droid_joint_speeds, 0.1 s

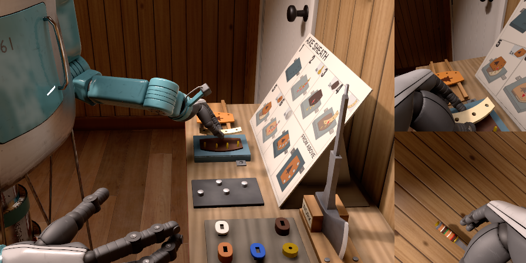R joints -22 41 -3 116 7 15 119, 416 -239 253, 45 89 9, 89 -45 5, 96, tips 15 -12 123, 21 106 124, 4 106 125. L joints -6 12 -13 110 -43 -87 135, 393 363 59, 62 18 -77, 28 -96 0, 9, tips 15 -30 124, 15 -64 125, 7 -44 63. Torso joints 355. Base. Camera 584 -595 552, -22 86 -45, 97 25 -1

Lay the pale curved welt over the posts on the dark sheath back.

[-0.02, 0.01, 0.03, 0.05, 0.01, -0.03, 0.01, 0.00, 0.000, 0.000, 0.000, 0.000, 0.000, 0.000, 0.000, 0.000, 0.000, 0.11, 0.02, -0.23, -0.07, -0.02, -0.16, 0.15, 1.00, 0.000, 0.000, 0.000, 0.000, 0.000, 0.000, 0.000, 0.000, 0.000, -0.012, 0.000, 0.000, 0.00]
